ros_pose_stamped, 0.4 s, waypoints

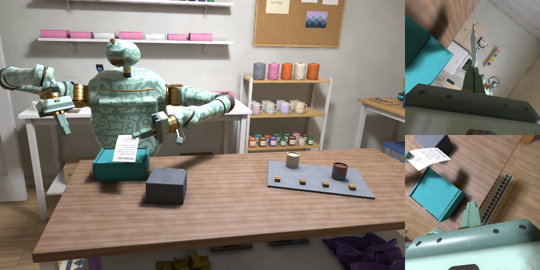R 594 -193 187, 37 35 -86, 67 -74 -2, 0. L 620 45 170, 31 -93 -21, 40 -8 91, 0. Base. Camera 1703 80 528, -93 18 -31, 18 98 2
right_pose: {position: {x: 0.5936, y: -0.1935, z: 0.1871}, orientation: {x: -0.901, y: -0.344, z: -0.243, w: 0.103}}
right_gripper: {position: 0.0000}
left_pose: {position: {x: 0.6203, y: 0.0453, z: 0.1700}, orientation: {x: 0.734, y: 0.259, z: -0.013, w: 0.627}}
left_gripper: {position: 0.0003}
base: {forward: 0.0000, left: 0.0000, turn_left: 0.000}

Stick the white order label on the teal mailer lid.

right_pose: {position: {x: 0.5936, y: -0.1936, z: 0.1872}, orientation: {x: -0.901, y: -0.344, z: -0.244, w: 0.103}}
right_gripper: {position: 0.0002}
left_pose: {position: {x: 0.5731, y: -0.0518, z: 0.1540}, orientation: {x: 0.729, y: 0.272, z: -0.005, w: 0.628}}
left_gripper: {position: 0.0019}
base: {forward: 0.0000, left: -0.0002, turn_left: 0.000}
